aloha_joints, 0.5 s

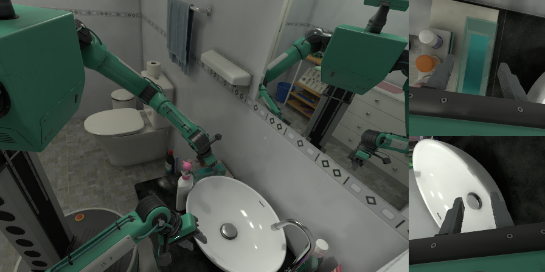R joints 9 32 -31 115 10 -71 123, 558 -220 184, 62 5 -78, -77 -12 -62, 40. L joints 39 29 -65 86 20 -76 80, 644 205 101, 42 20 -89, 43 -90 0, 66. Torso joints 738. Base. Camera 487 -559 852, 10 80 -60, 99 -3 13
[0.684, 0.514, -1.130, 1.496, 0.355, -1.329, 1.389, 0.60, 0.150, 0.561, -0.543, 2.012, 0.180, -1.245, 2.146, 0.36, 0.738, 0.000, 0.000, 0.000]

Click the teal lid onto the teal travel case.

[0.681, 0.486, -1.157, 1.390, 0.344, -1.241, 1.389, 0.60, 0.150, 0.561, -0.543, 2.014, 0.180, -1.247, 2.146, 0.36, 0.738, 0.000, 0.000, 0.000]
